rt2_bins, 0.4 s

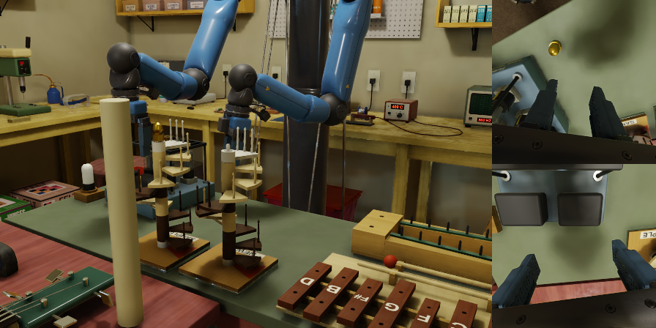R 610 -188 185, 0 0 -100, 0 100 0, 94. L 426 1 134, 13 -10 -99, 64 77 1, 43. Camera 1472 629 461, -84 -47 -26, -49 87 0

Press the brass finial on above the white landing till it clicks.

0 128 128 128 128 128 128 0 99 113 89 135 136 129 139
